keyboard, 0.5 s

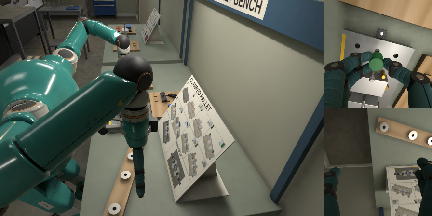R -46 403 350, 0 100 0, -17 0 99, 126, tips 0 -75 146, 12 74 147, -12 74 147. L -188 568 1070, 0 100 0, 93 0 37, 15, tips 0 15 145, 12 -17 146, -12 -16 147. Base. Camera 663, 2 56 83, 100 -3 0

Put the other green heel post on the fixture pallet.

L> a1 f11 x14
